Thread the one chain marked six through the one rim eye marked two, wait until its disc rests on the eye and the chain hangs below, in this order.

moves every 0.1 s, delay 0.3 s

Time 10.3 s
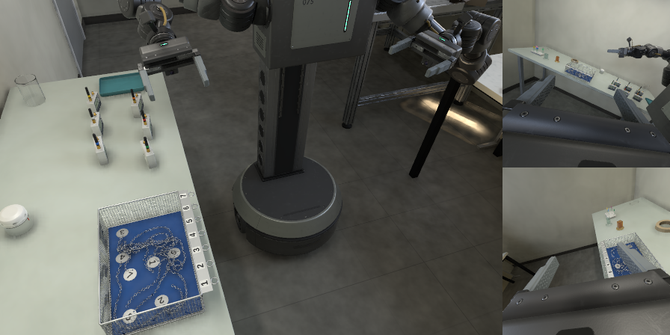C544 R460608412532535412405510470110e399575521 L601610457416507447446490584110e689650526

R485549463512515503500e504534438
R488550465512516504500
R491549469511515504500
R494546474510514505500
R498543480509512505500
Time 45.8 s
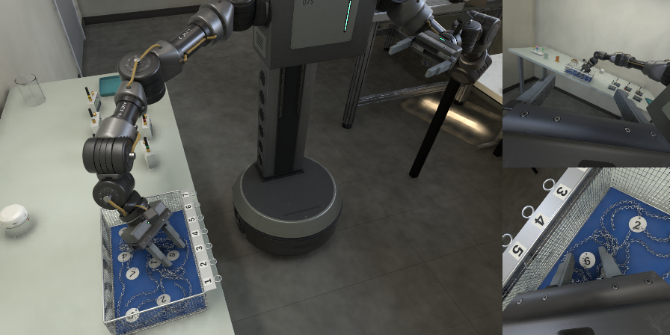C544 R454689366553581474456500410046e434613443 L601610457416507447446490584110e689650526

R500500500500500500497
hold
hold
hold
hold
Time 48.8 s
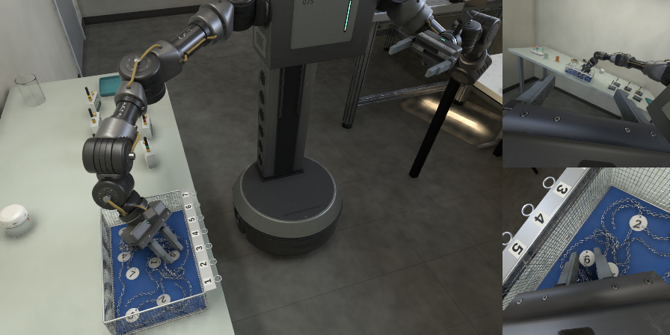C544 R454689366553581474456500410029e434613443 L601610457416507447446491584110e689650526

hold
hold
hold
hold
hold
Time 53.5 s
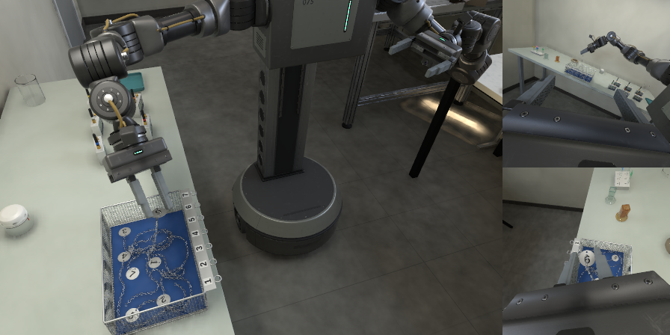C544 R456634354537571440421490440029e420597454 L601610457416507447446490584110e689650526

R496464501498509499500
R496467501498509499500
R496471500498508499500
R497476500499506500500
R498482500499505500500
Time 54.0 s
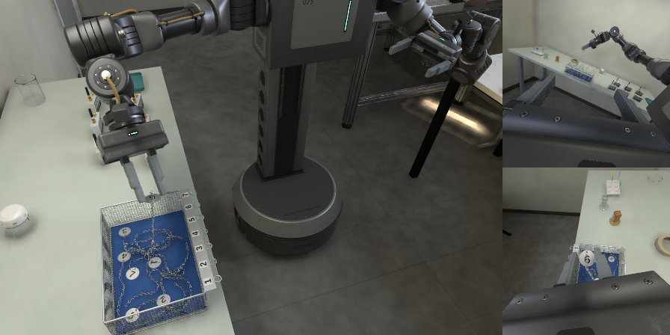C544 R455622354532569436416490447029e420594454 L601610457416507447446490584110e689650526

R499485500
R500488500500502500500
R500488500
R501490500
R500489500
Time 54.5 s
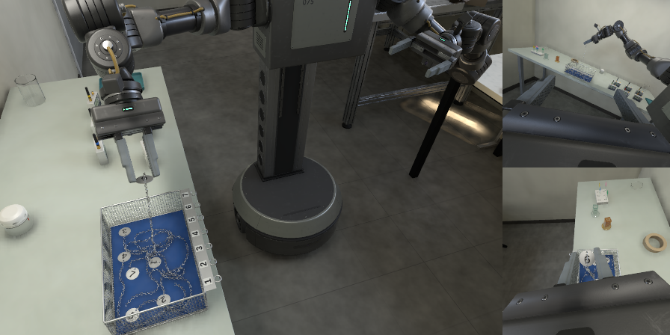C544 R454611354526568431411489456029e421590454 L601610457416507447446490584110e689650526

R500486500
R500481500e504485499
R501472500e505476501
R501466501e507471501
R500463501e510471499
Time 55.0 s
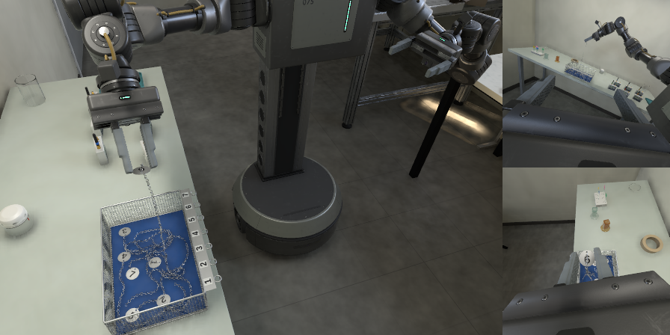C544 R454605354526568431411489456029e422587452 L601610457416507447446490584110e689650526

R500467501e511473498
R500474500e509478500
R500482500e507484500
R499490500e504491500
hold
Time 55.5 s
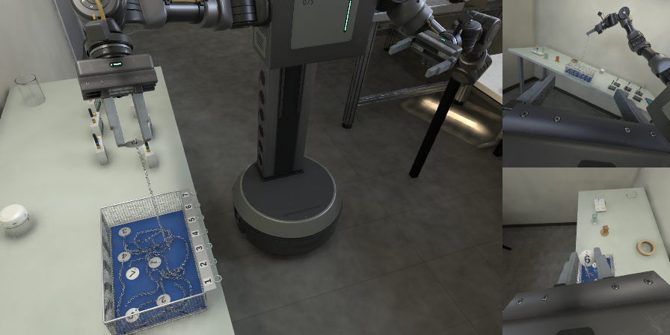C544 R454589354526568431411489456029e427572452 L601610457416507447446491584110e689650526

R500499500
hold
hold
hold
hold
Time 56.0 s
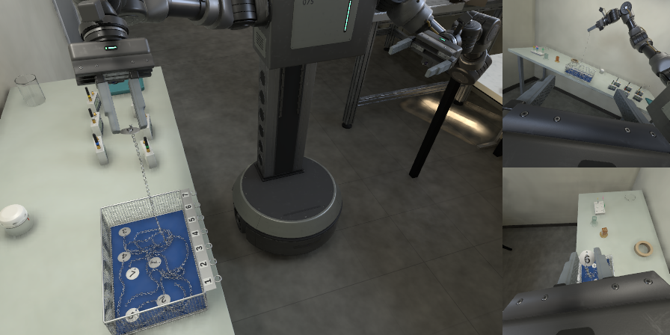C544 R454585354525568431411489456029e428570452 L601610457416507447446490584110e689650526

hold
hold
hold
hold
hold
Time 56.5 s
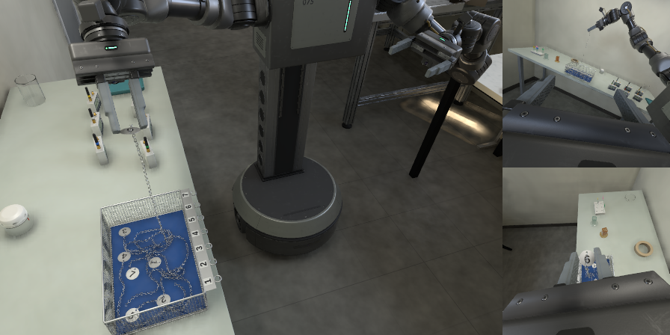C544 R454585354525568431411489456029e428570452 L601610457416507447446490584110e689650526

hold
hold
hold
hold
hold
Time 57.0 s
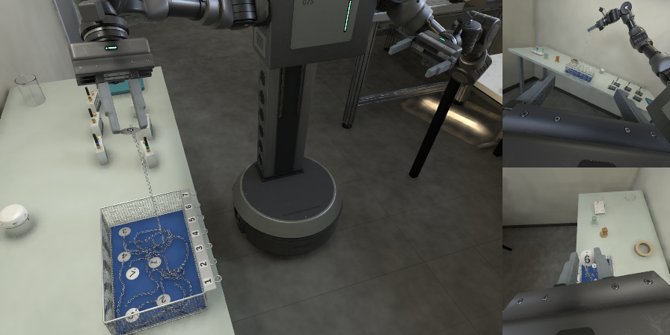C544 R454585354525568431411489456029e428570452 L601610457416507447446490584110e689650526

hold
hold
hold
hold
hold
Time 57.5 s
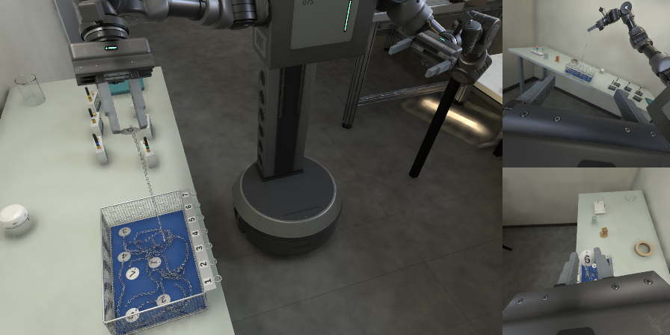C544 R454585354525568431411489456029e428570452 L601610457416507447446490584110e689650526

hold
hold
hold
R502500499
R505500498
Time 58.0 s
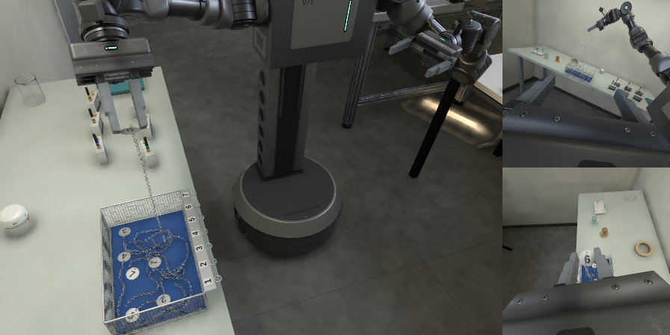C544 R454585354525568431411489456029e428570452 L601610457416507447446490584110e689650526

R510500497e502495501
R514499497e503492501
R518499496e504492500
R520499496e506492498
R522500495e507492498
R522500495
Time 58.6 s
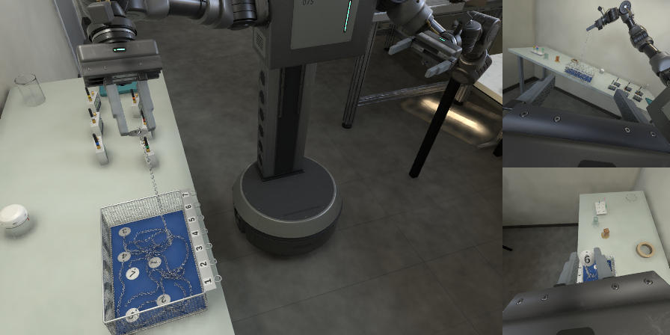C544 R458585353525568431411489457029e429568451 L601610457416507447446490584110e689650526

R522499495
R522499494
R520500495
R517500496
R512500497
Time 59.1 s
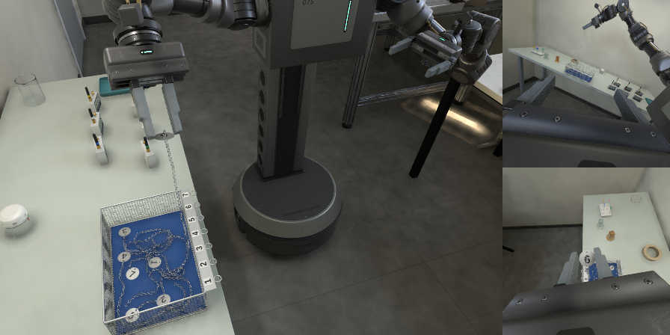C544 R468585350525568431411489456029e433565450 L601610457416507447446490584110e689650526

R508499498
hold
hold
hold
hold
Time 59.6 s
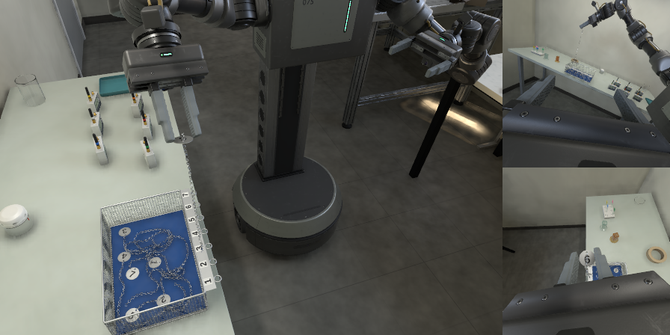C544 R475585348525568431411489457029e437564447 L601610457416507447446490584110e689650526

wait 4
R501500500
hold
R503501499
R503501498
R505501497
R505501496
R505501496
R505502496
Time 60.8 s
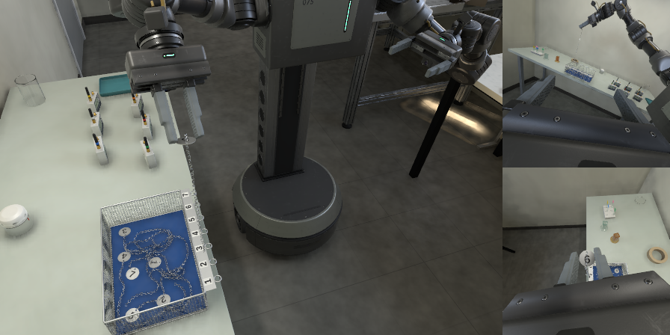C544 R476585348525568431411489456029e438564446 L601610457416507447446490584110e689650526

R505502496
R505502497
R505501497
R504501497
R503500498
